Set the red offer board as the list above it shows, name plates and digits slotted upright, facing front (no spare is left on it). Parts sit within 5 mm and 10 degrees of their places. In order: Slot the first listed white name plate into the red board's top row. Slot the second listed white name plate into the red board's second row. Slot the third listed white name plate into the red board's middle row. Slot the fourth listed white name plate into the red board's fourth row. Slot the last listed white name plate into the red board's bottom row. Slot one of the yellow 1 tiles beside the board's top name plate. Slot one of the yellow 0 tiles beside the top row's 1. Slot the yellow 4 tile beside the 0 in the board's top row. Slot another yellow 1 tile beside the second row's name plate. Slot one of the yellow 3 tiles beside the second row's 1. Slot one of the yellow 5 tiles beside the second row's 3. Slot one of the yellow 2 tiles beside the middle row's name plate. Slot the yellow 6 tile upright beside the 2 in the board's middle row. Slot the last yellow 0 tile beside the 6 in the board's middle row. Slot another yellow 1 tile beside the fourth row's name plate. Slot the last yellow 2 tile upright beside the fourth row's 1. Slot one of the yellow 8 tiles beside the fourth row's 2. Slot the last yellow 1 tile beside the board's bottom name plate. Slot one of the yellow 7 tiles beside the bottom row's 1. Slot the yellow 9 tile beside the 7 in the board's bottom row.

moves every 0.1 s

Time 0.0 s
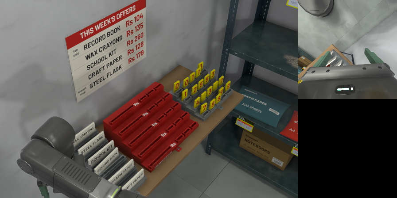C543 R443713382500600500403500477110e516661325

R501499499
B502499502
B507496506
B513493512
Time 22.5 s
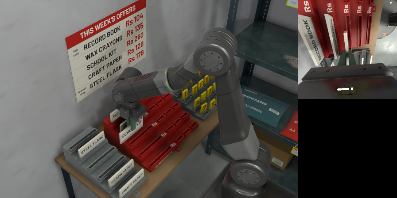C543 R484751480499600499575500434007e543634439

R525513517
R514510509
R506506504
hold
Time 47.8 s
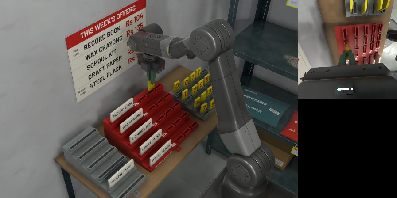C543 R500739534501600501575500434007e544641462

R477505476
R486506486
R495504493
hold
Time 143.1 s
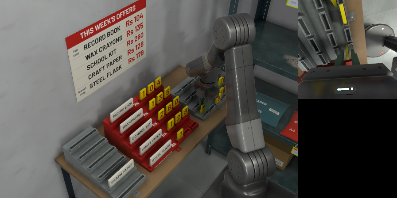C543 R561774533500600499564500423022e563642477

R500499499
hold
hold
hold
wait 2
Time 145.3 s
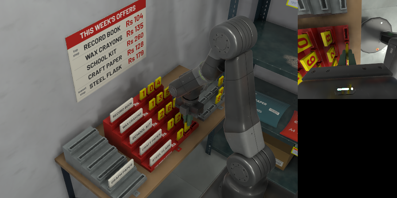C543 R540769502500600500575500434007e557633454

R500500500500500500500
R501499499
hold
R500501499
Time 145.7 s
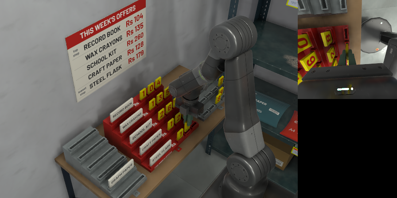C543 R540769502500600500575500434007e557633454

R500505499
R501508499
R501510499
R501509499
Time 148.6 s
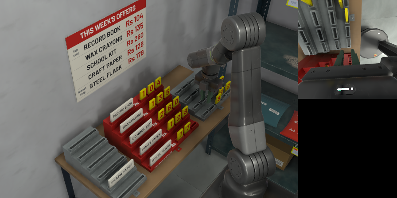C543 R563761532499600499576500435022e568636467

R531502539501499500500
R530504539
R530505538
R529507536
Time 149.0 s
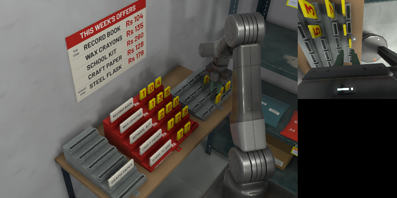C543 R577763550499600500576501435022e572643480

R526509532
R518509522
R510508512
R504504504
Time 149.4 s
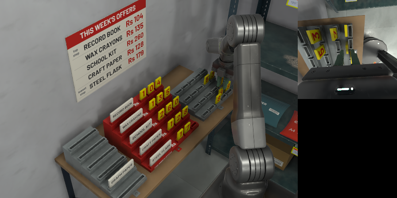C543 R586767560499600500576500435022e576649489

R501501500
hold
hold
hold
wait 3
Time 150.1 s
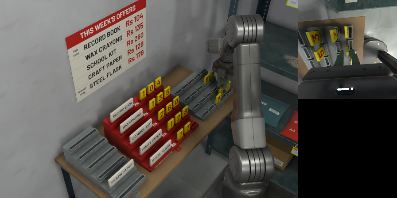C543 R586767561500600500576500435022e576649490

R499506499500499499500
R499514499
R499516499
R500512499
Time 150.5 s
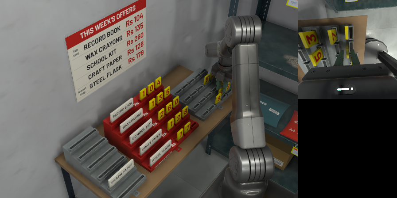C543 R586772561500600500577500436022e575651492

R500506499
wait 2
R500499498500500500478
hold
R500499499
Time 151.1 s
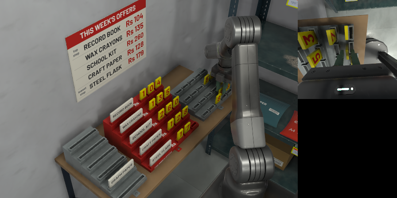C543 R586774560500600500577500436022e575652493

hold
hold
hold
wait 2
R500493499
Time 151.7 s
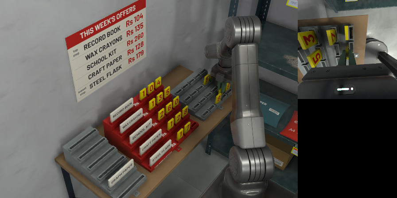C543 R585774561500600500577500436007e575652493

R500484499
R500470499
R499460496
R491459487
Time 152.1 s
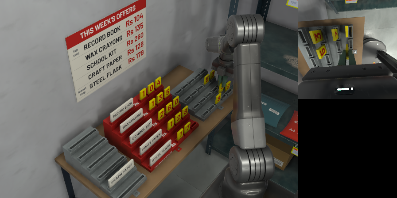C543 R585763560500600500577500436007e576647487

R482466476
R475479466
R472491461
R470501460500501500500
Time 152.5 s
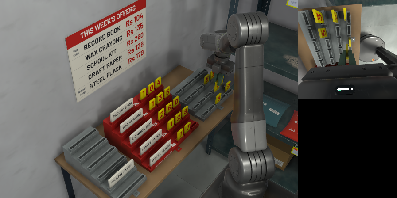C543 R575753547501600500577500436007e572639473

R470506460
R470510460
R471512460
R471515460
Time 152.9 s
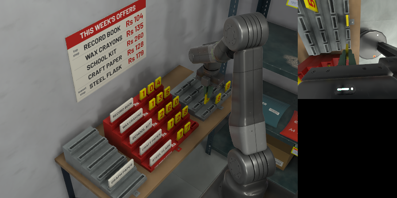C543 R562757530501600500576500435007e568635463

R472517462
R474519465499501501500
R477519469
R484517478
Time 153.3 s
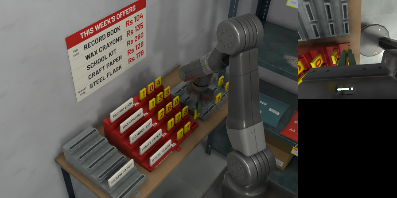C543 R551765515500600500576500435007e562634459

R491512487
R497506494
R499502498
hold
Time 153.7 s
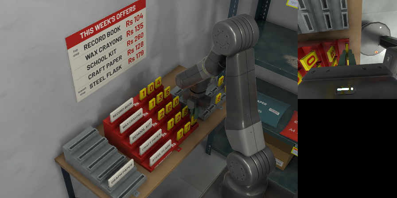C543 R548769512500600500576500435007e560635460

hold
hold
hold
R501499500
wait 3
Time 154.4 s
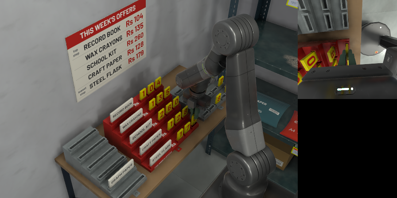C543 R548769512500600500576500435007e560635460

R500503499501500500500
R500507499
R500510499
R501510499
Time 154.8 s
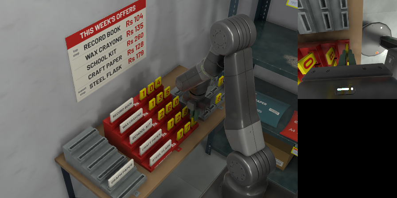C543 R548772512500600500576500435007e559636462

R501508499
R500504499500501500515
R500501499
hold
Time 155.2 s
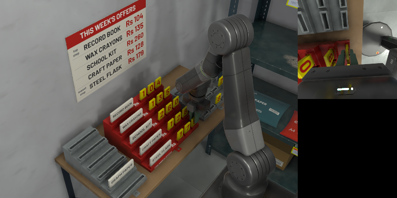C543 R548774512500600500575500434022e558637464

hold
hold
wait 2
R500492499
R500482499
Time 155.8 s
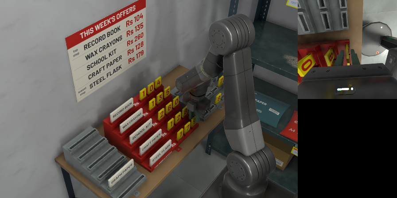C543 R548773512500600500575500434022e558636463

R501470499
R503461497
R510458491
R517459485
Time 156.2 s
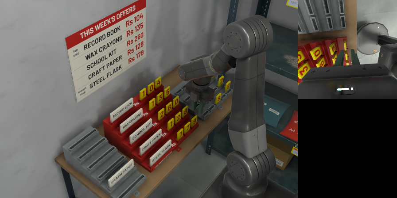C543 R551755510500600501575500434022e566630450

R523466480
R525473478
R521482481
R515489486
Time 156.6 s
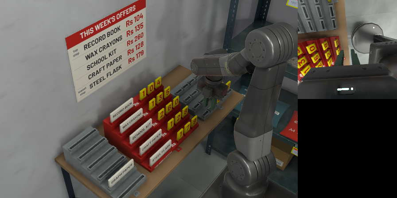C543 R561745501500600501575501434022e576626434

R508495493
R502498498
hold
hold
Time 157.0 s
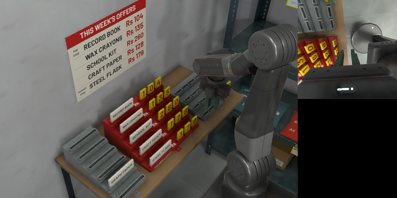C543 R562744500500600500575500434022e578626431

hold
hold
hold
hold
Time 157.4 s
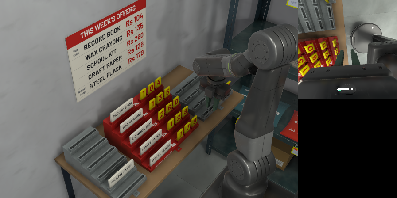C543 R562744500500600500575500434022e578626431

hold
hold
hold
hold
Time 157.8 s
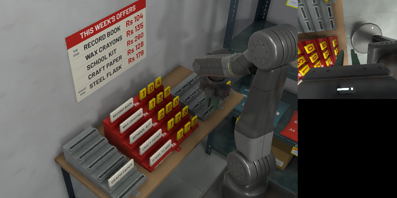C543 R562744500500600500575500434022e578626431

done
